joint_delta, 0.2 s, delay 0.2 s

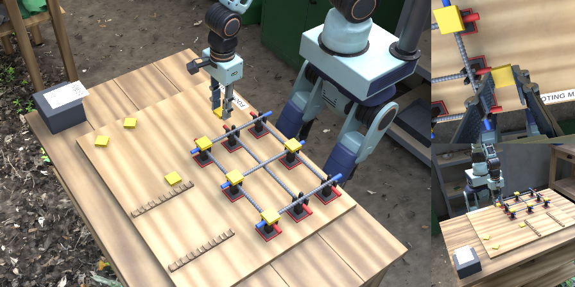R joints 16 24 13 119 -9 38 -1, 443 -37 962, 0 0 -100, 6 -100 0, 33. Torso joints 407. Base. Camera 1027 765 1893, -39 -55 -73, -82 57 0

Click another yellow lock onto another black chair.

R461400517614531486571467 B500500500
